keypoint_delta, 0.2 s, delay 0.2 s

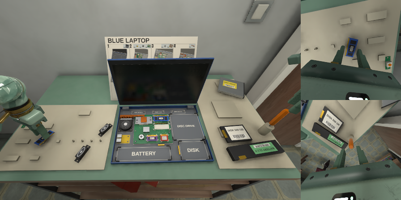R 468 327 278, 1 100 0, 54 0 84, 34. L -426 470 253, 1 99 -16, -93 7 36, 38. Base. Head -1 47. Camera 508, 0 73 68, 100 0 0

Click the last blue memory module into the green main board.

R500500500 L502512497496498504497501504 B500500500 E499500
